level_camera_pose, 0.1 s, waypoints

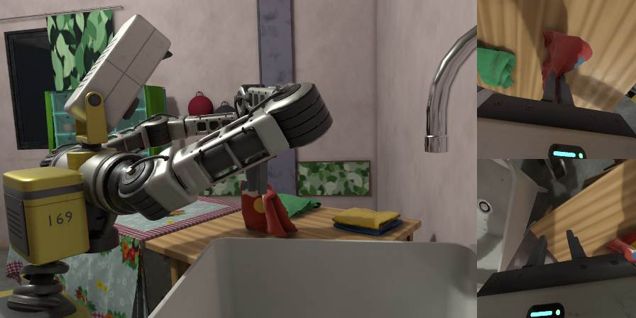R 35 179 892, 0 100 -1, -46 1 89, 39. L 61 233 1203, 14 98 15, -67 20 -71, 6. Base. Camera 400, -1 12 99, 100 5 0
R509545473500600499454501589039 L515558551514598515433520429006 B500500500

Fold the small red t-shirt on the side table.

R509545473501600499455501589039 L516555551514598515433520429007 B499500500
